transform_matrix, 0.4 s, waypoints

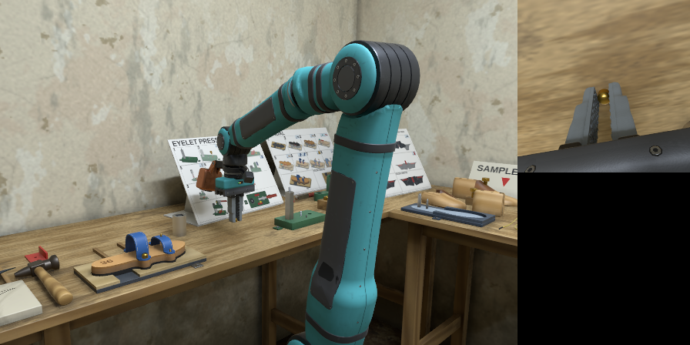R 417 -231 56, 0 0 -100, 34 94 0, 13. Camera -189 782 386, 46 -87 -17, -89 -46 0
matrix: -0.940 0.340 -0.001 0.417 0.340 0.940 -0.002 -0.231 0.001 -0.002 -1.000 0.056; gripper: 0.013

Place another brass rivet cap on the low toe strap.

matrix: -0.941 0.340 0.002 0.396 0.340 0.941 -0.002 -0.119 -0.003 -0.002 -1.000 0.091; gripper: 0.000
